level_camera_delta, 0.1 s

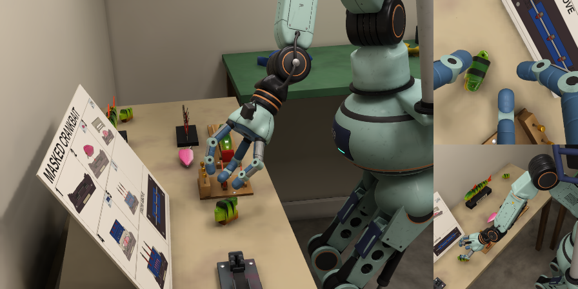R -17 467 999, -57 71 -43, -64 -5 76, 42, tips 0 -45 147, 18 11 147, -18 11 146. Base. Camera 1398, -2 38 93, 100 6 0

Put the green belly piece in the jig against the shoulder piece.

R500499492500496501500t500500500i500499500m500500500 B500500500
